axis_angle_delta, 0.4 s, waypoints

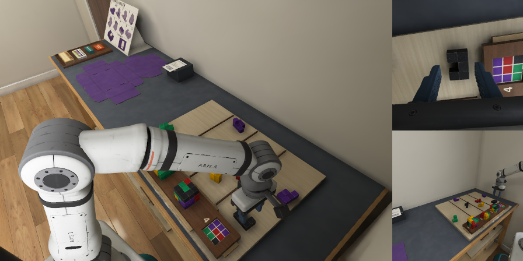R 414 -278 93, 0 0 -100, -96 29 0, 47. Camera 88 -397 725, 54 49 -69, 62 -78 -6

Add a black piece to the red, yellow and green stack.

position: 0.0 -0.1 -5.7
